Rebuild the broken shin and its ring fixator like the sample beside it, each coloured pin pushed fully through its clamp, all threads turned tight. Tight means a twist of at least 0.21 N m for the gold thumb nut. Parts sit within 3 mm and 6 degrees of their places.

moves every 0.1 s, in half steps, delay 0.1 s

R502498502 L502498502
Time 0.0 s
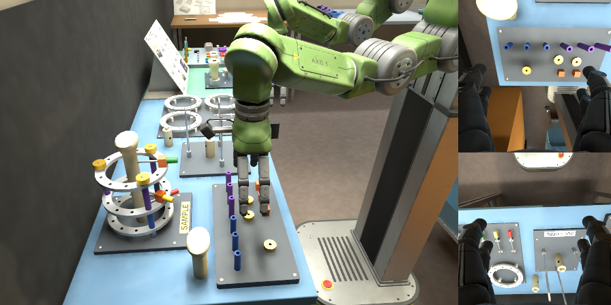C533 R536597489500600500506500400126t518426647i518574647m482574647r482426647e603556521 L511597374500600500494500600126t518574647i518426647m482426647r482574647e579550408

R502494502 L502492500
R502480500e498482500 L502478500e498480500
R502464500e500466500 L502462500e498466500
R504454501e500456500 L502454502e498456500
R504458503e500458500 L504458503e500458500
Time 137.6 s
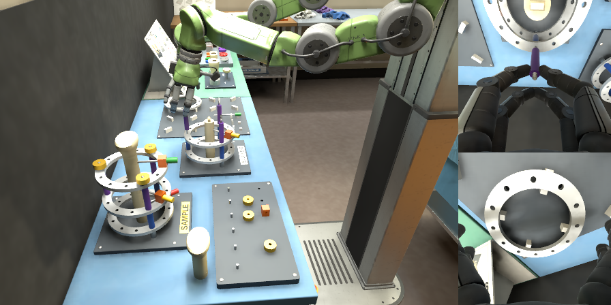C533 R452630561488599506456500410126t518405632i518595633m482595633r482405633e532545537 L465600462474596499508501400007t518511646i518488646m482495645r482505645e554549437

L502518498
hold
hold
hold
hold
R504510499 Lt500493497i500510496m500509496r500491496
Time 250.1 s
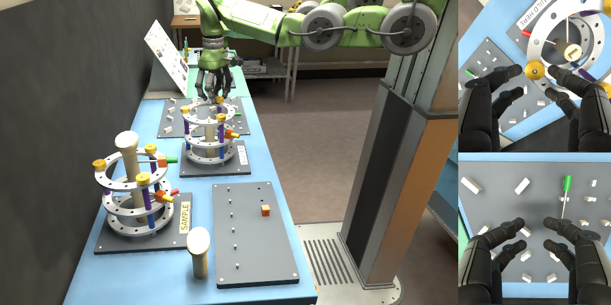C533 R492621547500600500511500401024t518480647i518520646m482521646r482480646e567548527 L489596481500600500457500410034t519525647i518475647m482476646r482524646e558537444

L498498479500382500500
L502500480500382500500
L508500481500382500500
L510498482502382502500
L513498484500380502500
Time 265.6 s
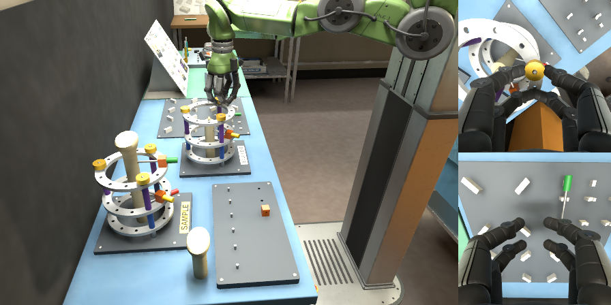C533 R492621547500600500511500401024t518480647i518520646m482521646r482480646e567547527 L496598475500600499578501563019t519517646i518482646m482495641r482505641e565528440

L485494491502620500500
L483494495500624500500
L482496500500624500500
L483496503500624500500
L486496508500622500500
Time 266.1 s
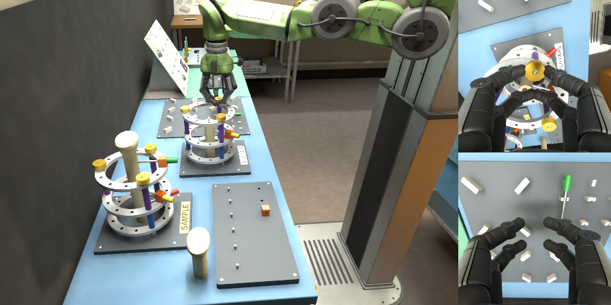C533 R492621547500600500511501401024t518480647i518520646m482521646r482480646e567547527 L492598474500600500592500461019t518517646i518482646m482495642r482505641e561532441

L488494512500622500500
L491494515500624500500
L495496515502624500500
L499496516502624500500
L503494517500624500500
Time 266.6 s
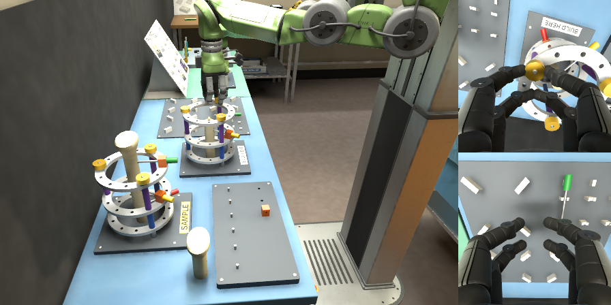C533 R492621547500600500511500401024t518480647i518520646m482521646r482480646e567547527 L489597478500600500507500400019t518517646i518482646m482495642r482505641e558535443

L507496518500624500500
L511496516500624500500
L516494513500624500500
L518496510498624500500
L519496506498624500500
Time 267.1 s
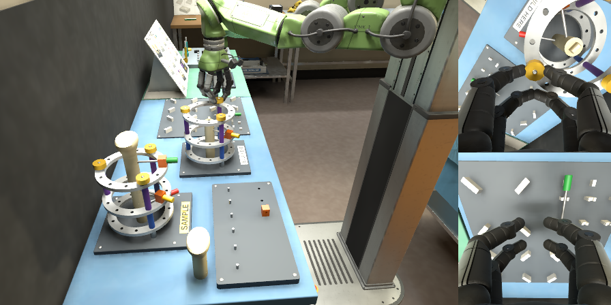C533 R492621547500600500511500401024t518480647i518520646m482521646r482480646e567547527 L491597483499600500414499449019t519517646i518482646m482495642r482505641e559540445

L522496502500624500500
L521496498500624500500
L522496494498624500500
L518496491498606500500
L514496492500580500500
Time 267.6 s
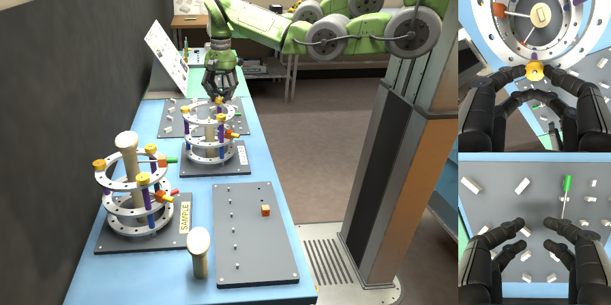C533 R492621547500600500511500401024t518480647i518520646m482521646r482480646e567547527 L496597483499600500413500549019t520517646i518482646m482495642r482505641e562545444

L507496493500546500500
L505496497498520500500
hold
hold
Le493544503
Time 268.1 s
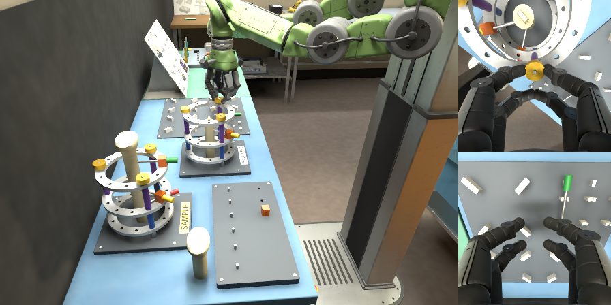C533 R492621547500600500511500401024t518480647i518520646m482521646r482480646e567547527 L496597482500600499424500565019t520517646i518482646m482495642r482505641e563546444

Le493544503
Li501544472
L502494498i501544472
Li502544472
Li502544472
Li502544472
Lt498472486i502539477m500527483r500474483
Lt499488495i501518493m500512494r500488494
L502492498t500501500i500500501m500501500r500500501
Lt500501500i500499500m500499500r500501500
Lt500501500i500499500m500499500r500501500
Lt500502500i500499499m500499499r500501499
Lt500504500i500497499m500496500r500504500
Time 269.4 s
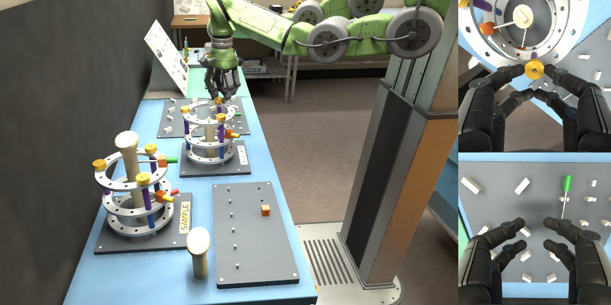C533 R492621547500600500511500401024t518480647i518520646m482521646r482480646e567547527 L496596482500600500425500566025t520520646i518479647m482493643r482507642e562545444

Lt499506500i500495499m500488502r500512502
Lt499504500m500486503r500514503
L503502496i500498500m500487503r500513503
Lt499500500m500492502r500508502
L503502496
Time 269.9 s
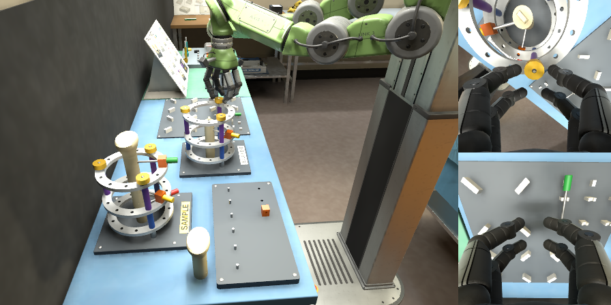C533 R492621547500600500511500401024t518480647i518520646m482521646r482480646e567547527 L496597482500600499425500566035t519525646i518474646m482479645r482521645e562546444

Lm500498501r500503501
Li500501500
hold
L502492498m500499500
L502476498
L503460486500490500500t500497500i500503500m500503500r500497500
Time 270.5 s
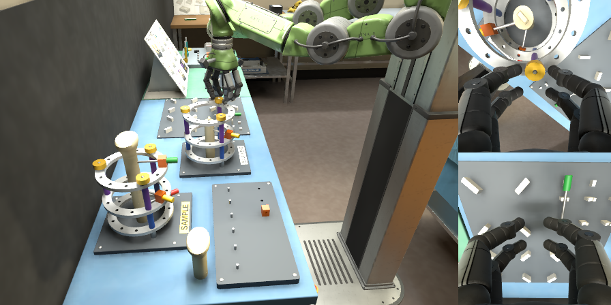C533 R492621547500600500511500401024t518480647i518520646m482521646r482480646e567547527 L496596482500600499425500566034t518525646i518475646m482475646r482525646e562545444

L500450457500466502500t500494499i500508498m500509498r500492498
L494454426498442502500t500499500i500500501m500501500r500500501
L485472401498426502500t500496499i500506499m500506499r500494499
L479492390496422501500t500501501i500498501m500498501r500502501
L477504388494420501500
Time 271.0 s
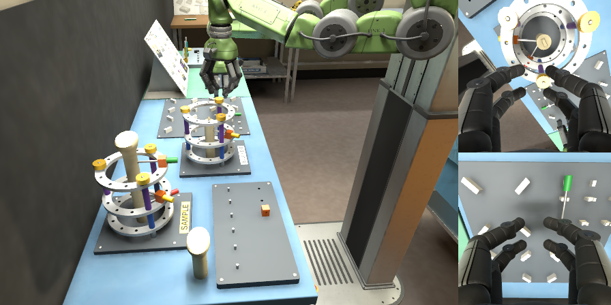C533 R492621547500600500511500401024t518480647i518520646m482521646r482480646e567547527 L494587466499600498404499529025t518521646i518480646m482480646r482520646e564540436

L483508389494420501500i500498501m500497501
L496510387494422499500
L512512388496426499500
L530512390496430499500
L543512394494434499500e535508466
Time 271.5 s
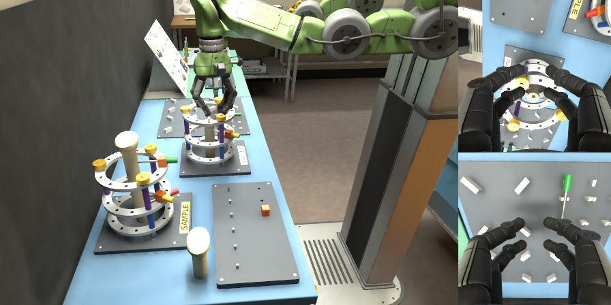C533 R492621547500600500511500401024t518480647i518520646m482521646r482480646e567547527 L493590437502600495408500461028t518522647i518478647m482478647r482522646e568539427

Re498498500 L552516398494438497500e538520471
Re498496500 L559524406496442497500e542530474
L564532411496444497500
L567542419496448497500
L569552426499448496500
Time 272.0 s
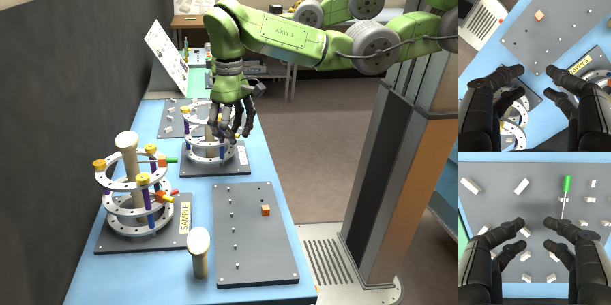C533 R492621547500600500511500401024t518480647i518520646m482521646r482480646e567547527 L507596412507600494442500419028t518522647i518478647m482478647r482522646e580545420

L570564434499448496500
L566574446498448498500
L559584457496446497500
L551590467499444496500
L539586477499450496500
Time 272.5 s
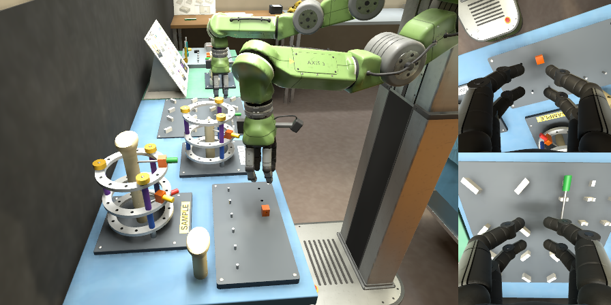C533 R492621547500600500511500401024t518480647i518520646m482521646r482480646e567547527 L524614398512599498486500401028t518522647i518478647m482478647r482522646e591552419

L523568488498466498500
L509542498498484500500
L504518501
L502504500
L502498500500500502500
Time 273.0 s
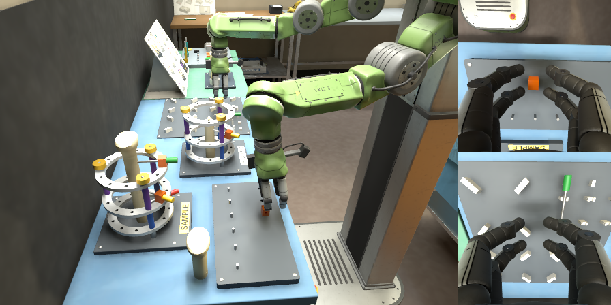C533 R492621547500600501511501401024t518480647i518520646m482521646r482480646e567547527 L528627396514599501507500400028t518522647i518478647m482478647r482522646e592555419

hold
hold
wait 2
L500498500
L500498502
hold
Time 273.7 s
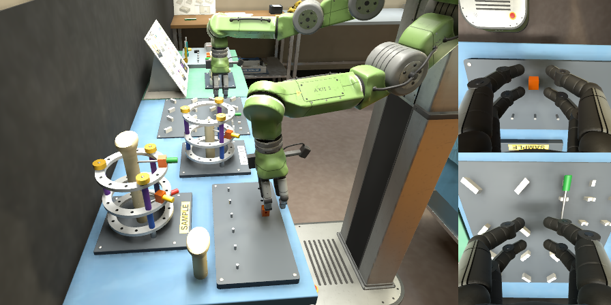C533 R492621547500600501511501401024t518480647i518520646m482521646r482480646e567547527 L527627396513599501507500400028t518522647i518478647m482478647r482522646e592555419

hold
hold
Re496488501 L504512499e494492499
Re496486501 L504524499500502498500e494498499
L504528501
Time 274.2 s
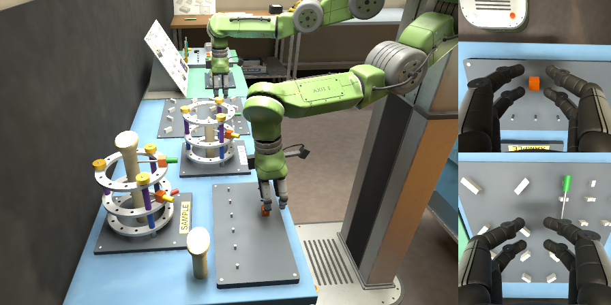C533 R492621547500600500511501401024t518480647i518520646m482521646r482480646e566545527 L528629396514599501507500400028t518522647i518478647m482478647r482522646e591554419

L504528501t500496500i500503500m500503500r500498500
L502518500t500494500i500505500m500505500r500496500
L502510498t500494500i500505500m500505500r500496500
Lt500494500i500505500m500505500r500496500
L502500500t500494500i500505500m500505500r500496500
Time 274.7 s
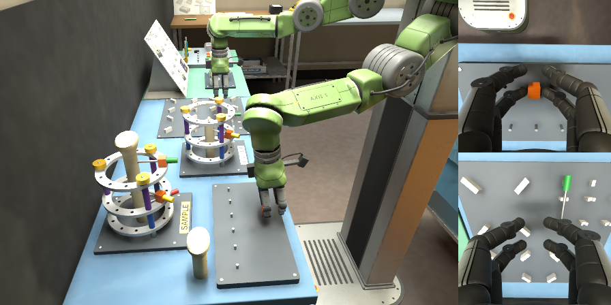C533 R492621547500600501511501401024t518480647i518520646m482521646r482480646e566545527 L528634396514599501506500400016t518515647i518483647m482483647r482518646e591556419

Lt500494500i500505500m500505500r500496500
Lt500494500i500506500m500501500r500496500
Lt500494500i500506500r500501500
Lt500494500i500506500r500501500
Li500506500
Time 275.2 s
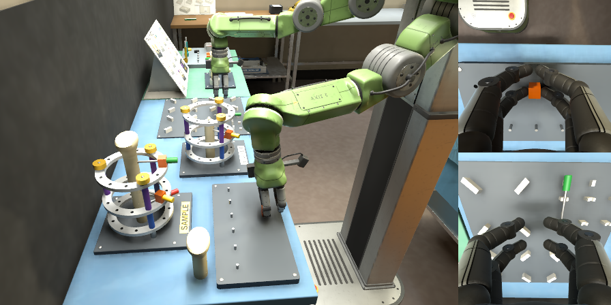C533 R492621547500600501511501401024t518480647i518520646m482521646r482480646e566545527 L528634396514599501506500400000t518506647i518491647m482484647r482517647e591556419

Lt500498499i500502499m500504499r500497499
Lt500495497i500508496m500510497r500490497
Lt500497498i500505497m500507498r500493498
hold
L502496500
L502482500
L500464500500498500500r500495498
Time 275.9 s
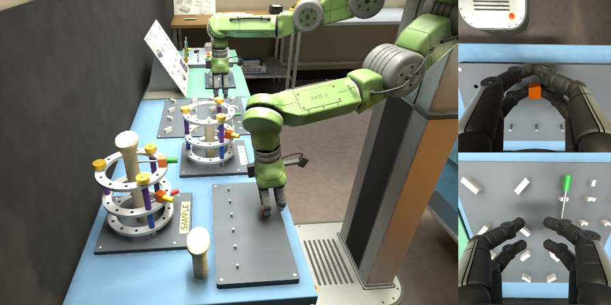C533 R492621547500600501511501401024t518480647i518520646m482521646r482480646e566545527 L528633396514599501506500400000t518505646i518492646m482486647r482516647e591555419

L489438502500484500500
L478420508502470500500
L460410515502464500500
L449410523500462500500e457462492
L441412531500462500500i500504498e451472492
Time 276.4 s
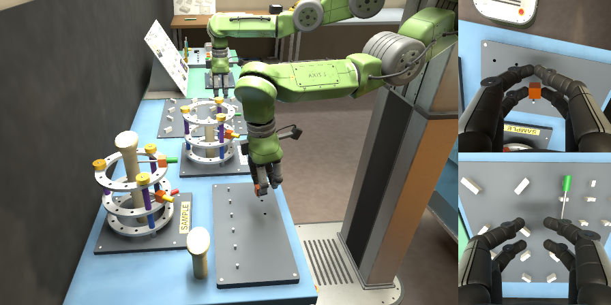C533 R493621547500600501511501401024t518480647i518520646m482521646r482480646e566545527 L520613399513599504530500405000t518505647i518492646m482486647r482516646e586547418

L437416539500460500500e446476494
L436424549500460500500e444476497
L438430559502460500500e445474501
Re498508500 L444438569502462500500t500498498e449472508
L449448574502460500500i500503498e455474512
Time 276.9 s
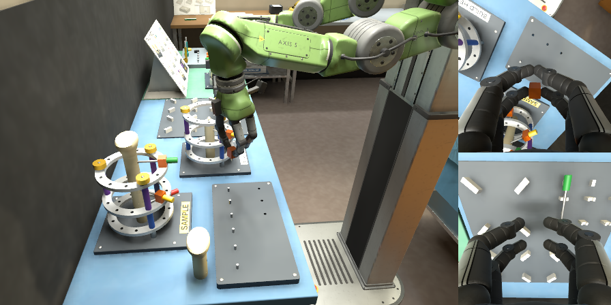C533 R492621547500600501511501401024t518480647i518520646m482521646r482480646e566545527 L504594413511599508561500420000t518505646i518492646m482486647r482516646e573541418

L458458579502460500500e462480517
L467468583500460500500t500498499e474486519
L482478584500460500500e486492522
L492484582502460500500e496498522
L503486580502460502500e504502521
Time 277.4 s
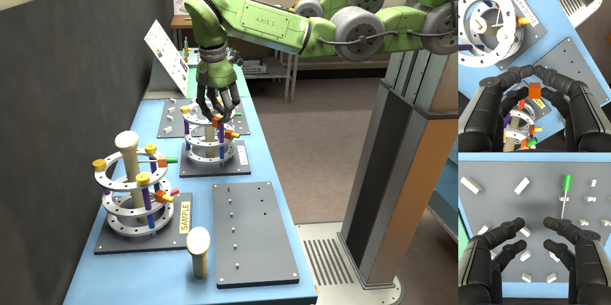C533 R492621547500600501511501401024t518480647i518520646m482521646r482480646e566546527 L495587434508599511585500447000t518505646i518492646m482486647r482516646e567537423

L513486580502460502500e510504520
L522488578502460500500e517506520
Re498500500 L526490576500460500500e517512520
L527494579500460500500
L525498578502462500500i500504499
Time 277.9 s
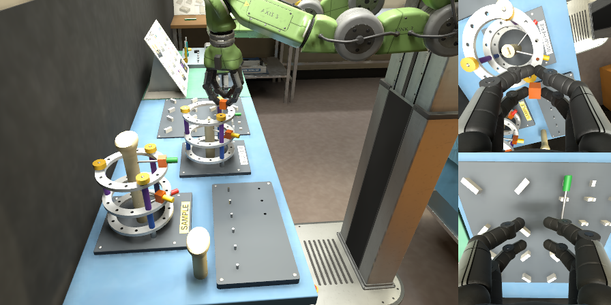C533 R493621547500600501511501401024t518480647i518520646m482521646r482480646e567546527 L500584455502599513598500480000t518505646i518492646m482486647r482516646e572539429

L520508575502462500500
L516522566500464500500
L510530543500474500500
L505530517502486500500
L502520502
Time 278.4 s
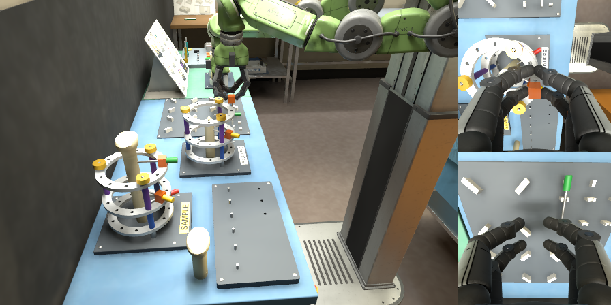C533 R492621547500600500511500401024t518480647i518520646m482521646r482480646e566546527 L502590469499599513600500506000t518505646i518492646m482486647r482516646e574541432

hold
hold
hold
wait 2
L502498498
hold
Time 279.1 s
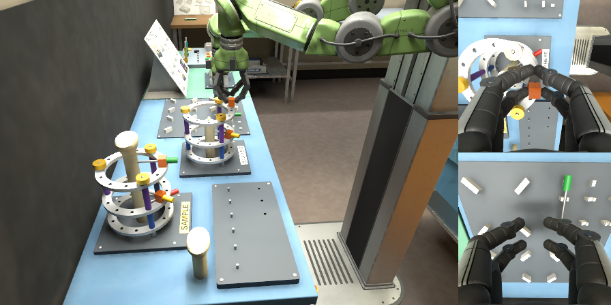C533 R492621547500600500511500401024t518480647i518520646m482521646r482480646e566546527 L502591469499599514600500506000t518505646i518492646m482486647r482516646e574541432

L505498497
hold
L502498498
hold
L502500498
L502504498500498498500
L502508498
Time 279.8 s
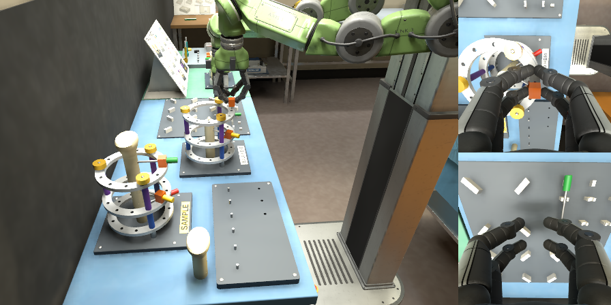C533 R492621547500600500511500401024t518480647i518520646m482521646r482480646e566546527 L503591469499599514600500506000t518505646i518492646m482486647r482516646e574541432

L502510498
L502510498
L502510498
L502510498
L502508498
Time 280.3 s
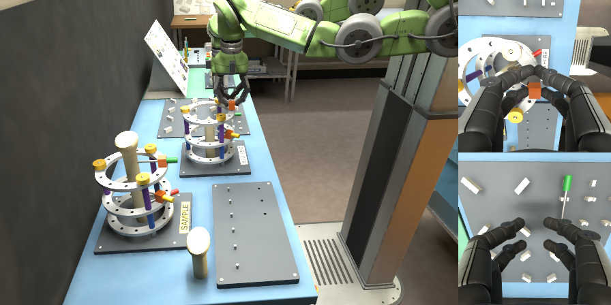C533 R492621547500600500511500401024t518480647i518520646m482521646r482480646e566546527 L503594469500599514600499507000t518505646i518492646m482486647r482516646e574542432

L502506498
hold
hold
hold
L502498498t500499500i500502499m500504498r500496499
L502496498t500506500i500495500m500500499r500500499
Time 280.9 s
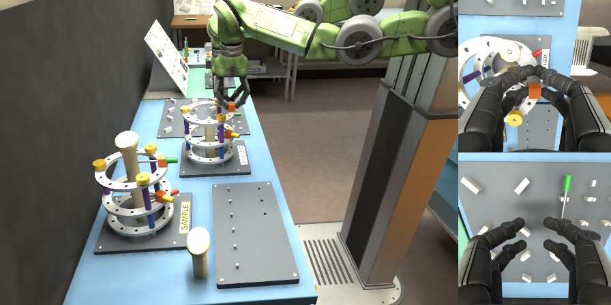C533 R492621547500600500511500401024t518480647i518520646m482521646r482480646e566546527 L503595469499599514600500507000t518506646i518492646m482486647r482516646e574543432

Lt500514501i500488501m500494500r500504500
Lt500515501i500486501m500493500r500506500
Lm500493500
Lt500505500m500496500
L502496500m500499500r500501500
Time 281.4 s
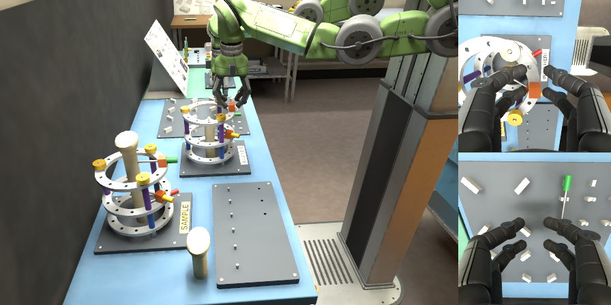C533 R492621547500600500511500401024t518480647i518520646m482521646r482480646e566546527 L503595469500599514600500507026t518521647i518479647m482479647r482522646e574543432

L502482500500502500500t500506500i500494500m500494500r500506500
L500466492500508500500t500511500i500489500m500489500r500511500
L495458460500536500500t500515500i500485500m500485500r500515500
L490462425498564502500
L485478399496580501500
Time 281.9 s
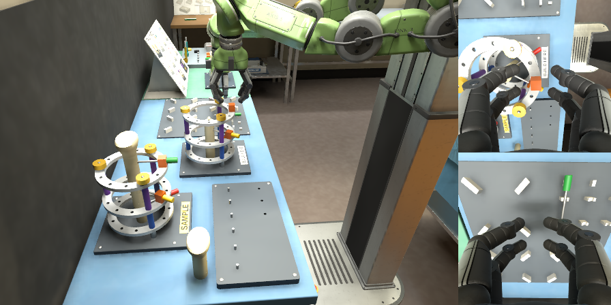C533 R492621547500600500511500401024t518480647i518520646m482521646r482480646e566546527 L502588464502599513599500490051t518534647i518467647m482467647r482533647e573540430

L483494389496584501500m500497500
L484508385496586501500
L484512385495586503500
L485516387495586503500
L485516387495586503500e485512475
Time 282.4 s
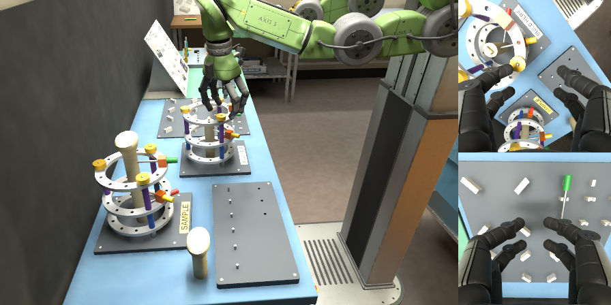C533 R492621547500600500511500401024t518480647i518520646m482521646r482480646e566546527 L497588435507600507566501424059t518538647i518463647m482463647r482537646e568542424

Re498496500 L485516387495588503500e485508473
L485516387497586506500
L485516387497586506500
L483516387499586506500
L483516387499586504500
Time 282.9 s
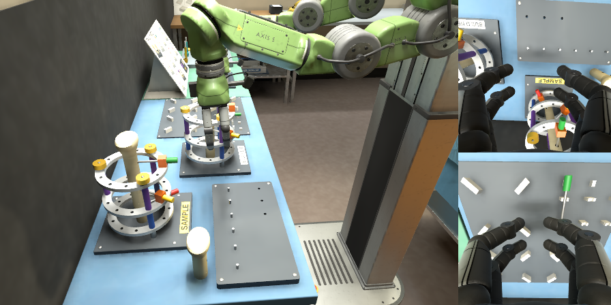C533 R492621547500600500511501401024t518480647i518520646m482521646r482480646e566545527 L493593406506600500494500400059t518538647i518463647m482463647r482537646e564548416

L483516387499586504500
L485516387499586506500
L485518387501586506500
L485522389501586504500
L485526389501586504500
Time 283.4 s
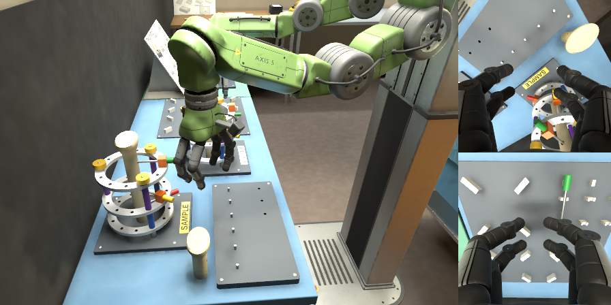C533 R492621547500600500511500401024t518480647i518520646m482521646r482480646e566545527 L489597377502600499426501433059t518538647i518463647m482462647r482537646e557553404

L485538397501586504500
L485546409501580504500
L491548443500556502500
L497540475498530502500
L501524496
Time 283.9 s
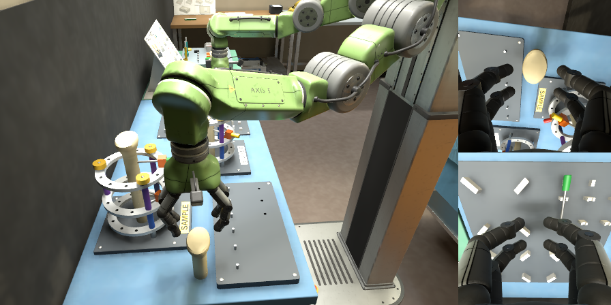C533 R492621546500600501511501401024t518480647i518520646m482521646r482480646e567545527 L486608355501600501401501489059t518538647i518463647m482462647r482538646e552553394

L504508503
hold
L502498502500500502500
hold
hold
